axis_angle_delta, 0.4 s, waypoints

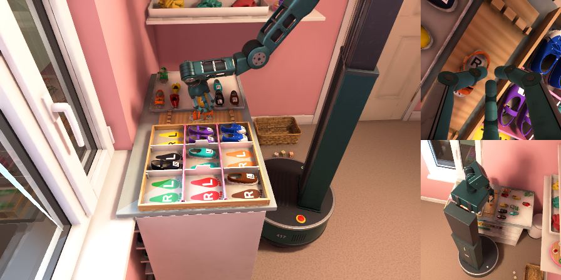R 450 115 81, -31 -15 -94, -43 90 0, 14, tips 0 -15 152, 13 8 153, -13 8 152. Base. Camera 145 1092 758, 22 -73 -65, -96 -28 -1

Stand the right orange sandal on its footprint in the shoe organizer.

position: 0.1 -0.3 -3.0; rotation: 0.30 -0.06 -0.95 1.4; gripper: 1.4; thumb: 0.0 0.2 0.0; index: -0.2 -0.1 0.0; middle: 0.1 -0.1 0.0
base: 0.0 0.0 0.0
